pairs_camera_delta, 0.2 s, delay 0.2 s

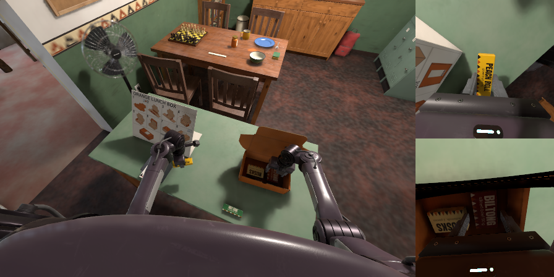R 362 183 845, 0 56 83, 95 25 -17, 72. L -133 121 798, 0 56 83, 19 81 -55, 33. Base. Camera 850, 0 -56 -83

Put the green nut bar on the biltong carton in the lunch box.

R: position x=-28 y=-14 z=-71 rotation rx=-0.6 ry=-6.3 rz=-9.2 grip=-14 | L: position x=+0 y=+0 z=+0 rotation rx=+0.1 ry=+0.0 rz=+0.0 grip=-9 | base forward=+0 left=+0 turn_left=+0.0
